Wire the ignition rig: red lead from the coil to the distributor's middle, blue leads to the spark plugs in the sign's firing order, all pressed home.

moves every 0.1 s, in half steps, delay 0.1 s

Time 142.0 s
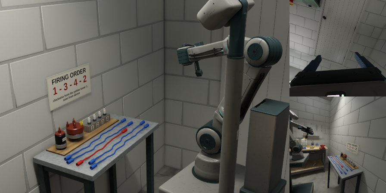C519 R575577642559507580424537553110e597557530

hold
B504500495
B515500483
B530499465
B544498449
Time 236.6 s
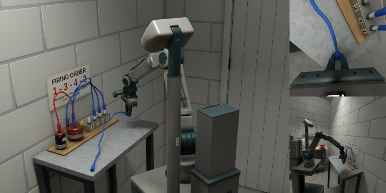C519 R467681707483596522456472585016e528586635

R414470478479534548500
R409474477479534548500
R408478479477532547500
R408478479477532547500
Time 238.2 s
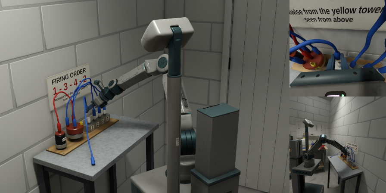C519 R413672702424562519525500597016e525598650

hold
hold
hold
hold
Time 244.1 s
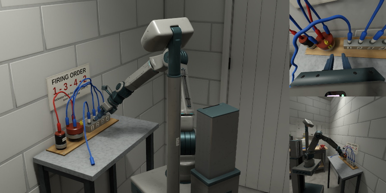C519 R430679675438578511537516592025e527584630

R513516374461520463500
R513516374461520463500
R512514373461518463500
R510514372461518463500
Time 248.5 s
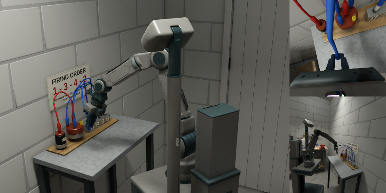C519 R423670650458590512556515581017e518578608

R464472622540490523500
R457482607532492521500
R447500580521494515500
R447510552514496508500
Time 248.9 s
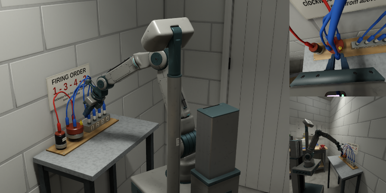C519 R414666673445579529549502587017e514581615

R458512529
R476508514
hold
R498502499
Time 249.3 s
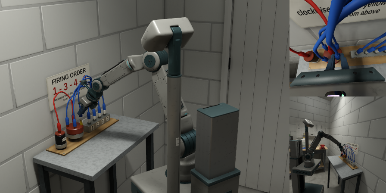C519 R408667677444577531549500587017e509584619

R499500497502500501500
R500500500
hold
hold
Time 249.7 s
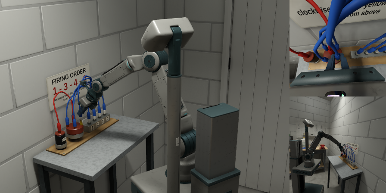C519 R408667677444576532549500587017e509584619

hold
R501502498504500505500
R501506498508500509500
R501508498508500509500
R503510499506500506500
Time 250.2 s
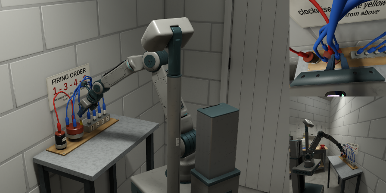C519 R408668676441573535549498587017e509583617

R501512498
R500514500
R502516501
R502516501
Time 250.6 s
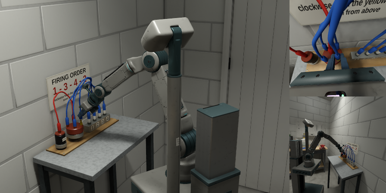C519 R408671676439571536549497587017e508584617

R500516500
R500518500
R500518500
R503522499
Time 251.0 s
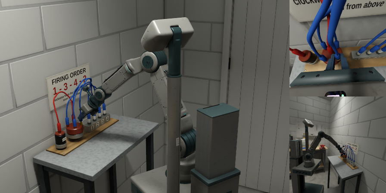C519 R408674676439570536548497587017e506584618

R502530501
R503532499
R502542501
R502548501
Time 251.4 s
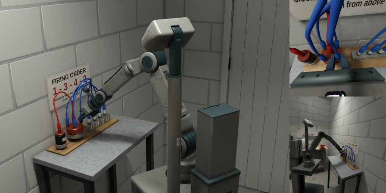C519 R408675676437568537548497587017e505585618

hold
hold
R503528499
R503516499
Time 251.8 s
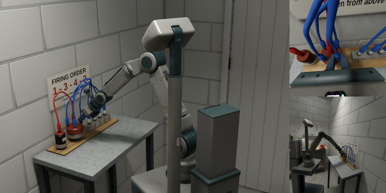C519 R408676676437568537548497587017e505585618

R503506499
R503498499
R504496500
hold
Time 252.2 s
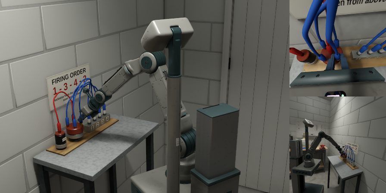C519 R408676676439571536548497587017e506585618

hold
R503498499500500500500
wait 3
R500500500
hold
hold
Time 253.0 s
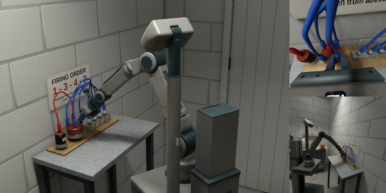C519 R408676676439571536548497587017e505585618

hold
R500500500500500500510
R500500500500500500509
R504498498
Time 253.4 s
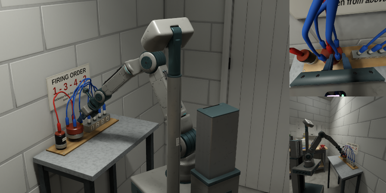C519 R408676676439571536548497587026e505585618

R516490493
R529480487
R543474478
R549472471
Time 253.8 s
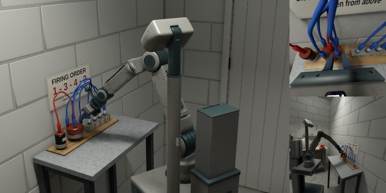C519 R414673673439571536548497587026e511582615

R560464465502500501500
R562462464502500504500
R548472473
R529484487
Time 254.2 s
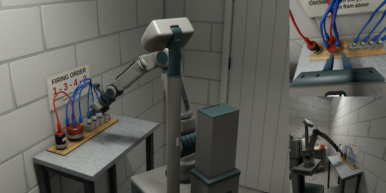C519 R426665666438569537549497587026e524577606

R518488489499500502500
R519486488501500503500
R519486488501500503500
R518486489501500503500
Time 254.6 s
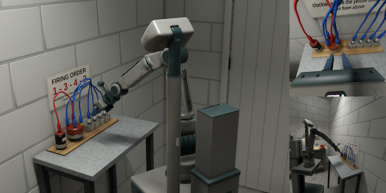C519 R430663663437568537549497587026e529575603

R518486492501500503500
R517486491501500503500e513496470
R512488491501500503500e504496465
R509494492e496498467
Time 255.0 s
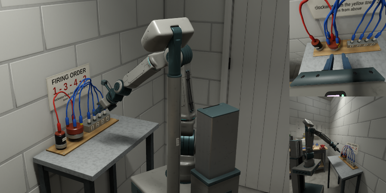C519 R433660661436567538549497587026e532574596

R512500495e491498467
R510496494
R508490493501498503500
R511488493
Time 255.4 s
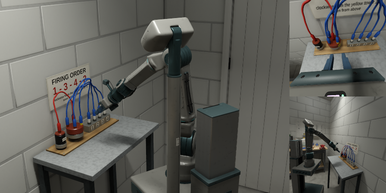C519 R435659660436566538549497587026e530574589

R512490495501500503500
R514490492
R520488489501500503500
R520488489
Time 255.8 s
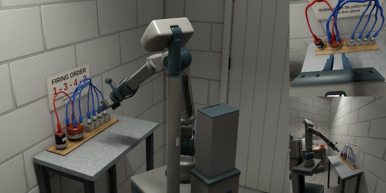C519 R439657658435565538549497587026e529575579

R510494494502500501500
hold
hold
hold
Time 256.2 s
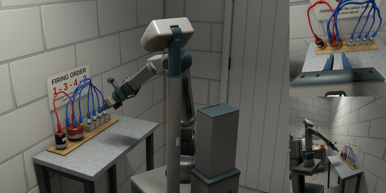C519 R440656657434564539549497587026e528575576

hold
hold
hold
hold
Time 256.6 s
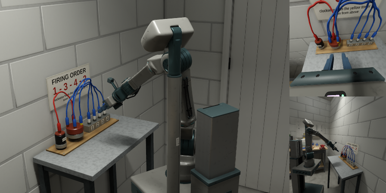C519 R440656657434565539549497587026e528575576

hold
hold
hold
hold
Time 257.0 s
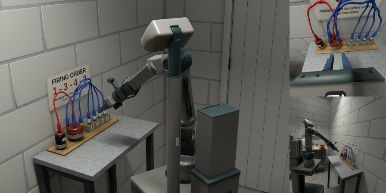C519 R440656657434565539549497587026e528575576

done
